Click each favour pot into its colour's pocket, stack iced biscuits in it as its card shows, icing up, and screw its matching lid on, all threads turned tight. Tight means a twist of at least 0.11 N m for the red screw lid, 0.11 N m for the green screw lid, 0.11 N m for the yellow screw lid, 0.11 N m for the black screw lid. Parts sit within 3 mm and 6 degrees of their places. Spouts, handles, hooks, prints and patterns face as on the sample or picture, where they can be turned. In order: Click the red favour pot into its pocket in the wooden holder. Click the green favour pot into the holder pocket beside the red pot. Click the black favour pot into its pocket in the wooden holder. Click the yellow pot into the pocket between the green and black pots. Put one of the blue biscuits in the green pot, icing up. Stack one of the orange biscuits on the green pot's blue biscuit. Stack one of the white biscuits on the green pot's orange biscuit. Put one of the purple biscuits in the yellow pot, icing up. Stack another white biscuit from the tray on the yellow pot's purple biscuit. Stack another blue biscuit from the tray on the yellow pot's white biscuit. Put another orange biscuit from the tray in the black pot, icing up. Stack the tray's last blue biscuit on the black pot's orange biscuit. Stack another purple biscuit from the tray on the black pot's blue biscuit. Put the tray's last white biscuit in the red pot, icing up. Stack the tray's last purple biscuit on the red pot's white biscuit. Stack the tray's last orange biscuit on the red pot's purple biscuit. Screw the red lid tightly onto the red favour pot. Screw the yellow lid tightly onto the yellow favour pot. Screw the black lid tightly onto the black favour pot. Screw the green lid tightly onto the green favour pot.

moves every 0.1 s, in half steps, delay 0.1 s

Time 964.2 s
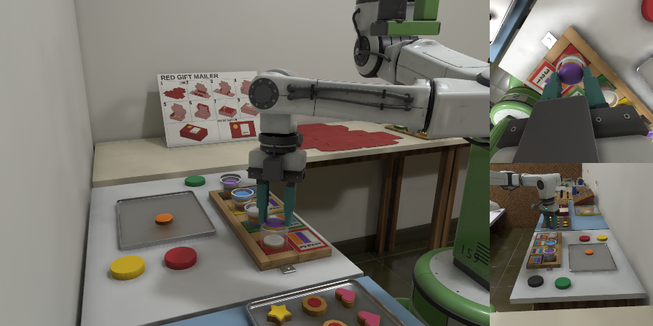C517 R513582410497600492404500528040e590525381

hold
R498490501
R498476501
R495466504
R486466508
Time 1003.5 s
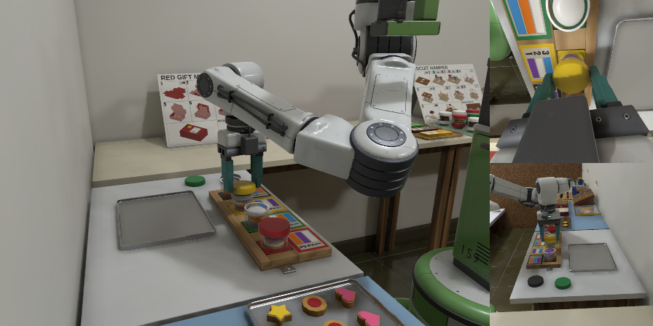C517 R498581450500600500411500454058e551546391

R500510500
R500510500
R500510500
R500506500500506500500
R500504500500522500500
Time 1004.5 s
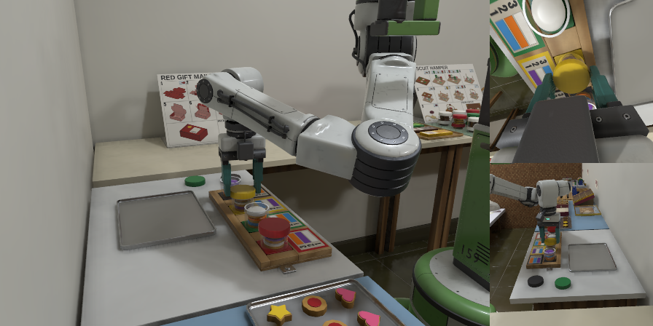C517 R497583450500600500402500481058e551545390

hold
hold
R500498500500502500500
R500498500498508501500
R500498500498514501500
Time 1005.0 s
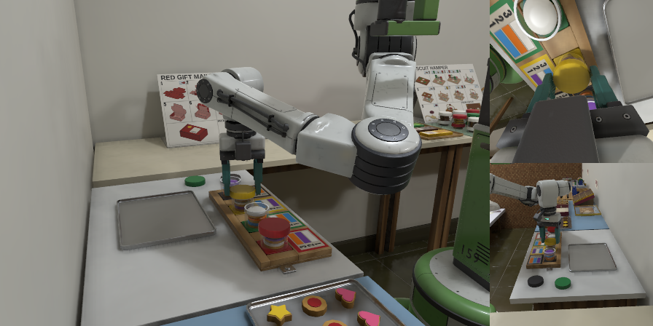C517 R497583450500600500400500491058e551545390

R500498500500516500500
R500498500500514500500
R500498500500508500500
hold
hold
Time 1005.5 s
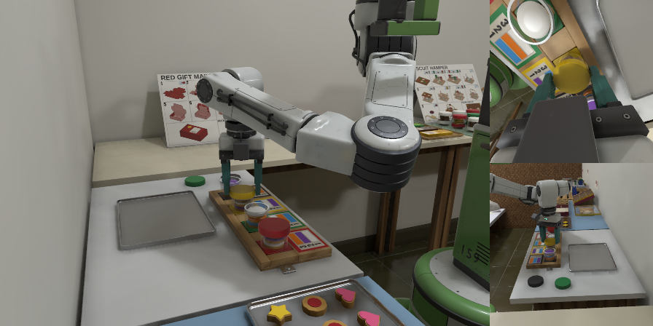C517 R497583450500600500400500502058e551544390

R500498500500504500500
R500498500500512500500
R500498500498516501500
R500498500498516501500
R500498500500512500500
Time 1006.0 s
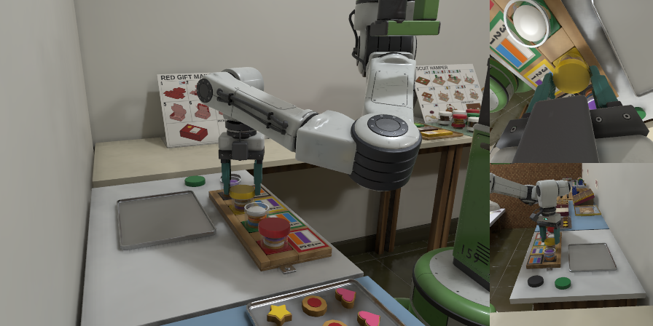C517 R498583450500600499401500511058e551543390

hold
hold
R500498500500500500510
R500498500500500500506
hold
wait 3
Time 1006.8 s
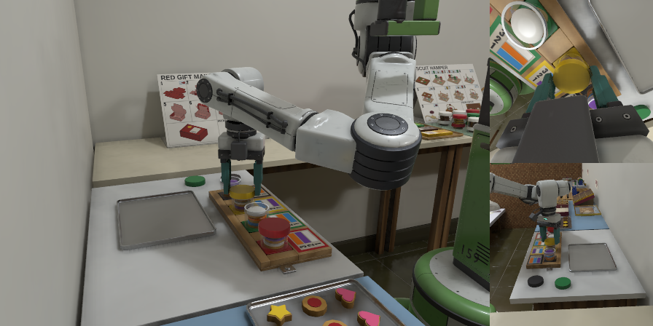C517 R497583450500600500401500514063e551543389

hold
R500500500501486502500e500488497
R500500500501470502500e500472490
R500500500500448500500e496458485
R500500500500434500500e497476492
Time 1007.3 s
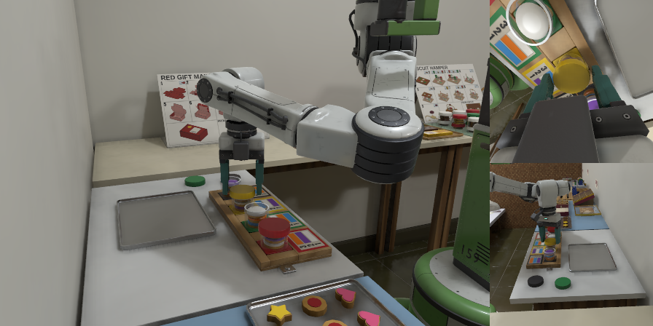C517 R497583450499600500400499499064e551540388

R500500500500438500500
R500500500500450500500
R500500500500470500500
hold
hold
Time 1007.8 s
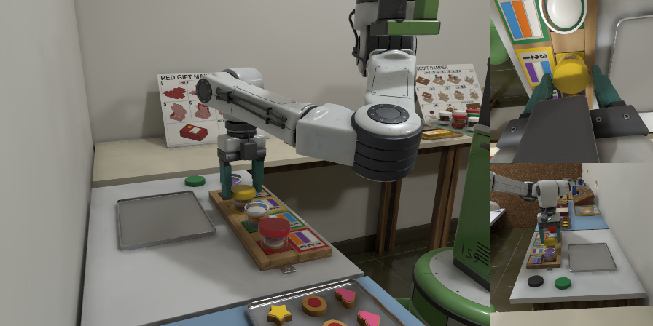C517 R497584450500600500410500457064e551539388

R501498502500502500492
hold
R500500500
hold
hold
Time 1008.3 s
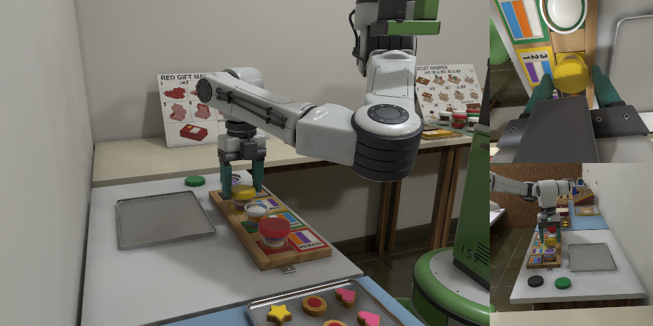C517 R497584450500600500410500457059e551539388

hold
hold
R500498500500514500500
R500500500500530500500
R500500500500554500500
R500500500500574500500
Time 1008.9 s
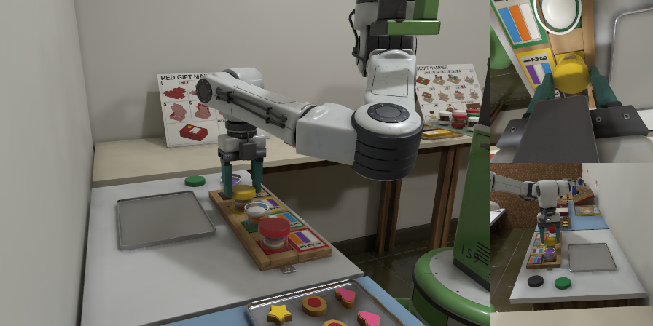C517 R497584450500600500406500467057e551538388

R500500500500584500500
R500500500500584500500
R500500500500584500500
R500500500500586500500
R500500500500586500500
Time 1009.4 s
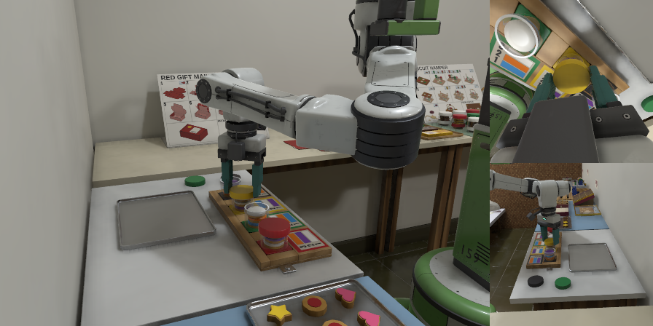C517 R498584450500600500408500539057e550533386

R500500500500584500500
R500500500500584500500
R500500500500586500500
R500500500500586500500
R500500500500584500500
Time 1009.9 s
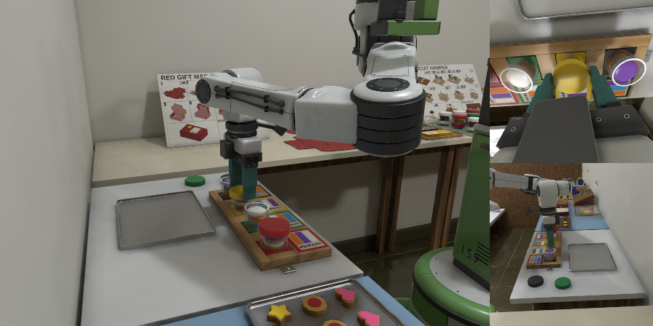C517 R498584450500600501463500593057e550529385

R500500500500584500500
R500500500500586500500
R498500501500586500500
R498500501500586500500
R500500500500584500500
